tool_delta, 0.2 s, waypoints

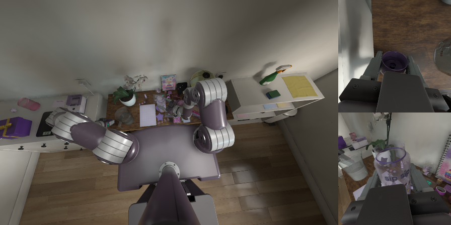R -61 797 410, -84 15 53, 53 -3 85, 66. L -519 940 297, 3 87 49, 100 2 -9, 56. Camera 1731, 0 93 38, 100 0 0

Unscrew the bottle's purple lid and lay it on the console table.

R500500500500500500491 L501500501500500500520
